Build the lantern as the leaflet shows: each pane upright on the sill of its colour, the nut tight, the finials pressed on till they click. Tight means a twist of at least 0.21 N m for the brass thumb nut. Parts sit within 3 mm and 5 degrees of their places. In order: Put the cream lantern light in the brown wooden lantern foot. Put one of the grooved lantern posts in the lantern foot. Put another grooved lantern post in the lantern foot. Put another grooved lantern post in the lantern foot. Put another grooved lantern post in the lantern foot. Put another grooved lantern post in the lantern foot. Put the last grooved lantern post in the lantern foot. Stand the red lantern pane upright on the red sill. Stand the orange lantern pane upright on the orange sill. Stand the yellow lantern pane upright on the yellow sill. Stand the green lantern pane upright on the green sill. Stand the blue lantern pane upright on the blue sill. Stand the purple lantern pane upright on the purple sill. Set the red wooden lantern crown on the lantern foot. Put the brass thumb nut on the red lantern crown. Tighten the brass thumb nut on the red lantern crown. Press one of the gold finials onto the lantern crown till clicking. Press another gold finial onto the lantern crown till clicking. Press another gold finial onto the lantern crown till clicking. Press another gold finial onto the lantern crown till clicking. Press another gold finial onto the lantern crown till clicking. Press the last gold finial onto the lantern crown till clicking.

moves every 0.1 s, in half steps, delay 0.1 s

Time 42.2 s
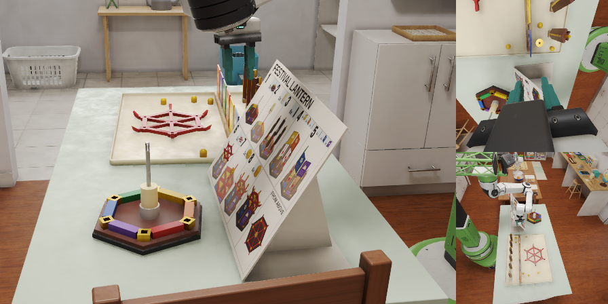C523 R509591560507599493596495526039e495535480

R572516583508514506500e439512614
R565532576507514505500e450514611
R556542563507512505500e474532595
R535544541507510505500
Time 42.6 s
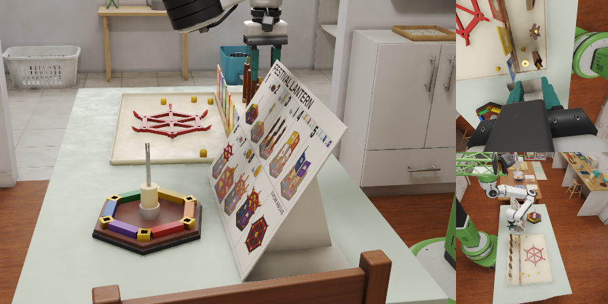C523 R524597576502600497599498516039e483540503

R516538520504506504500
R505522506501504501500
hold
hold
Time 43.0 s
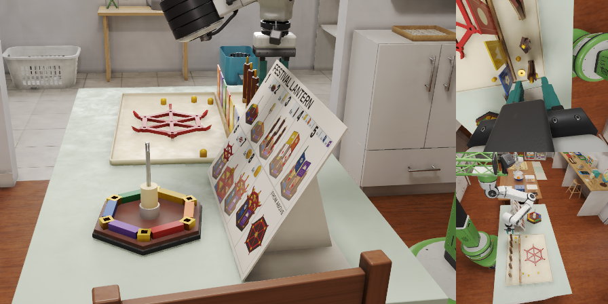C523 R528603580500600499599500511039e483546511

hold
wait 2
R501500499
hold
hold
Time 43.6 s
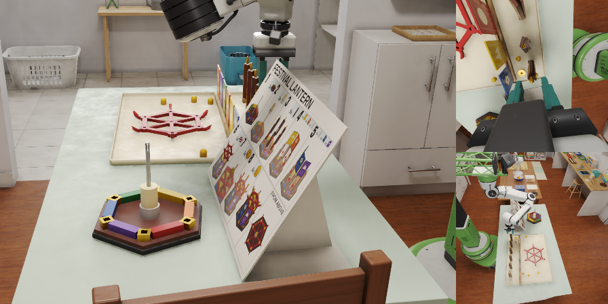C523 R528603580500600500599500511039e483546511

hold
R499514499
R497532497
R500548497501498499500
R500554497
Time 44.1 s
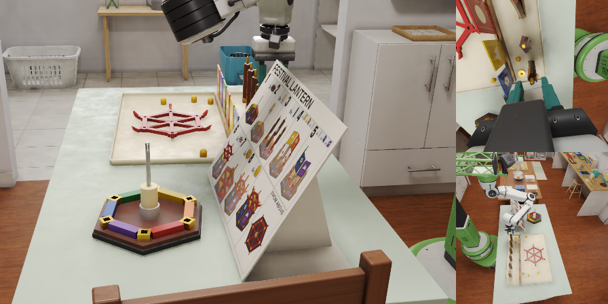C523 R527608580500600500599500512039e485548509

R499550499
R500540500
R501522501
hold
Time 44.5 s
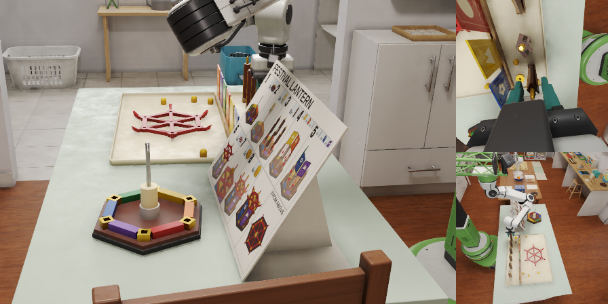C523 R527617580501600500599499512039e487552507

hold
R500498500501500501461
hold
R500500500
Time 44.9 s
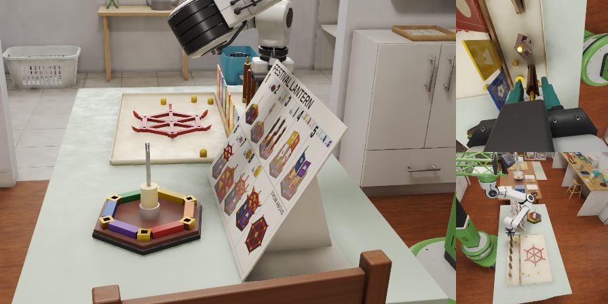C523 R527618580500600501599500512039e487552507

hold
hold
hold
hold
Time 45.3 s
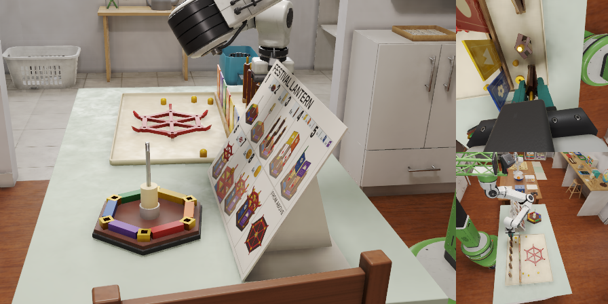C523 R527618580500600501599500512023e487552507

hold
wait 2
R500484500
R500464500
R493444501e483470508
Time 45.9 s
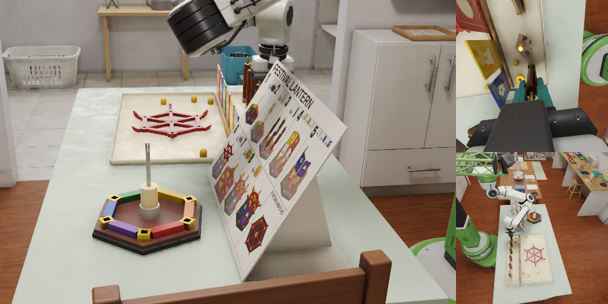C523 R527616580500600501599500512022e487552507

R484428504
R468414510
R454408512
R447410505499494499500
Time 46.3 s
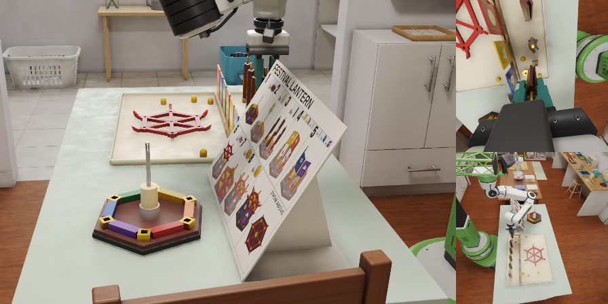C523 R521597581500600501599500512022e482541508

R447418489499488499500
R441440457499482501500
R436464428499476501500
R431478414500472500500
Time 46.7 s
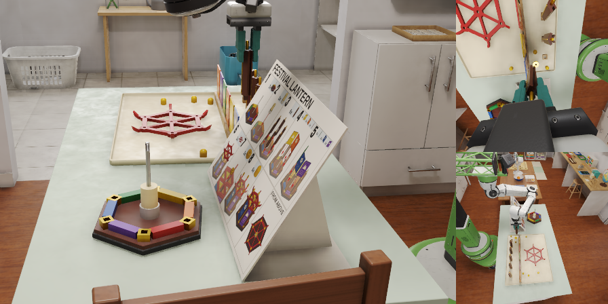C523 R510584576500600500597500522022e482533501

R430482412500472500500e565470385
R433482412500472500500
R433482412500474500500
R434482411500474500500
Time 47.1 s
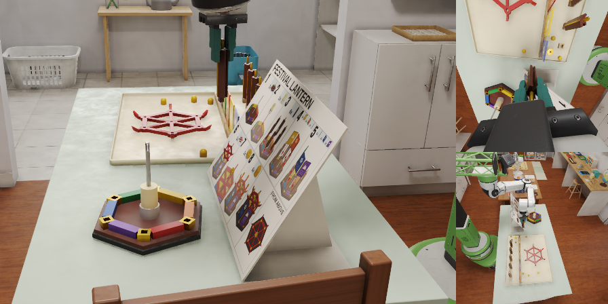C523 R495580557500600501591499542022e495527477

R437482408499472501500
R443482406499472501500
R449484403499474501500e567478449
R454482401500474500500e567478455
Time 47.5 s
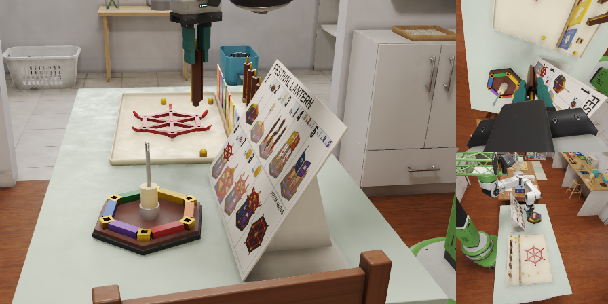C523 R482577537500600501581500559022e511524462

R459482399500472500500e565494462
R463482398500472500500e562502467
R469484395497474500500e558496471
R473482391497474500500e553502478
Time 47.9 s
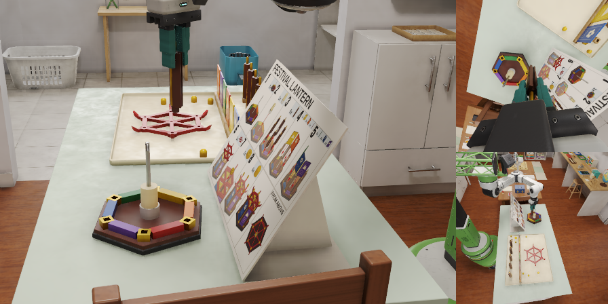C523 R473573512500600501565499576022e528522451

R477484393500472500500e555506479
R482488392500472500500
R483494390499470501500
R486510393499468501500
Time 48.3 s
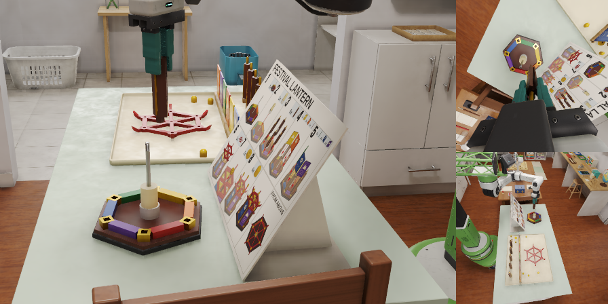C523 R469570492500600501550499586022e537522448

R487530398499466501500
R488554413499462499500e524520497
R490574430499462499500e515530502
R492592450499464501500e514546506
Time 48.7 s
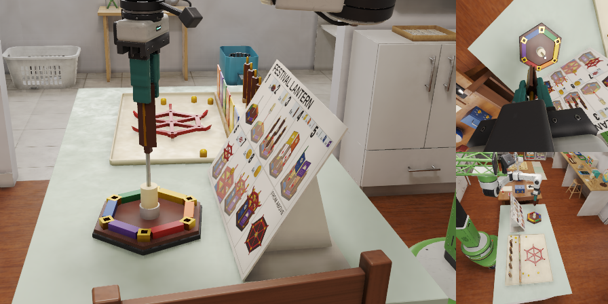C523 R466579471501600501526499597022e544525447

R494602467499466501500e510556510
R496604484499470501500e507556513
R499594496499476501500
R500572500500486500500
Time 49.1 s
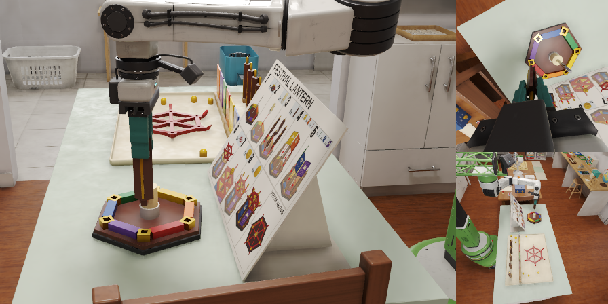C523 R465600465500600500502500600022e546536449

R501548501
R501524501
hold
hold
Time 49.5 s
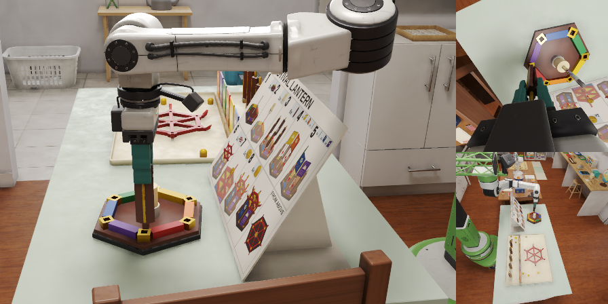C523 R465609465500600500498500600022e546542451

hold
R496504501499498501500
R494510503
R496512501499498501500
R499512501
